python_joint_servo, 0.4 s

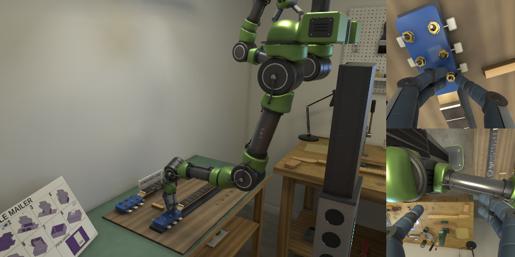R joints 14 93 114 9 104 -9, 221 -274 1747, -17 4 -98, 99 0 -17, 90, tips 0 -54 146, 12 53 147, -12 53 147. L joints -2 8 78 19 -52 149, 573 179 928, -2 0 -100, 90 -43 -2, 13, tips 0 16 145, 12 -14 147, -12 -14 147. Torso joints 836. Base. Camera -215 1189 1672, 53 -81 -27, -84 -55 1
right.servo_j([0.248, 1.618, 1.992, 0.163, 1.812, -0.152])
right.gripper.move(0.090)
right.move_thumb(0.000, -0.054, 0.146)
right.move_index(0.012, 0.053, 0.147)
right.move_middle(-0.012, 0.053, 0.147)
left.servo_j([-0.027, 0.145, 1.365, 0.338, -0.902, 2.599])
left.gripper.move(0.013)
left.move_thumb(0.000, 0.016, 0.145)
left.move_index(0.012, -0.014, 0.147)
left.move_middle(-0.012, -0.014, 0.147)
torso.move(0.836)
base.move(0.000, 0.000, 0.000)

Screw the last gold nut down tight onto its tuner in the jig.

left.servo_j([-0.062, 0.124, 1.387, 0.140, -0.817, 2.927])
left.gripper.move(0.012)
